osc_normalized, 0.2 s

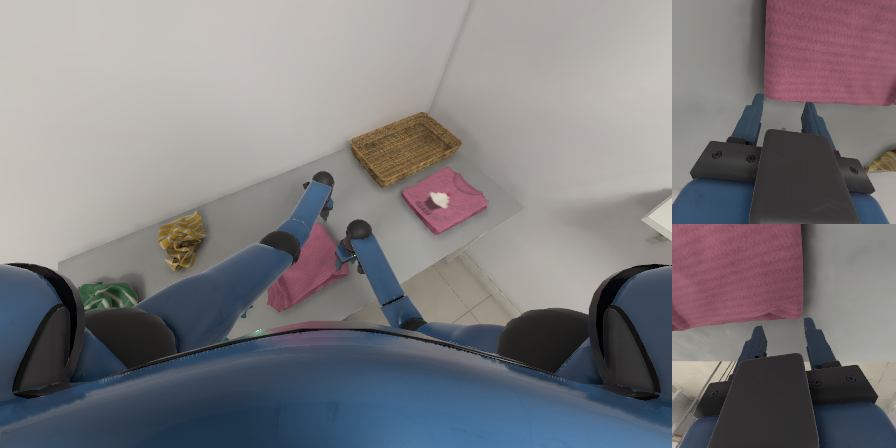R 397 -34 898, -9 15 -98, 49 -86 -18, 52. L 591 78 898, -8 15 -99, -49 85 17, 52. Base. Head 0 60. Camera 96 -1 1718, 50 0 -87, 0 -100 0

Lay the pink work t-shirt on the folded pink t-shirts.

[-0.001, -0.005, -0.147, 0.000, 0.000, 0.000, -0.10, -0.002, -0.001, -0.144, 0.000, 0.000, 0.000, -0.11, 0.000, 0.000, 0.000, 0.000, 0.000]
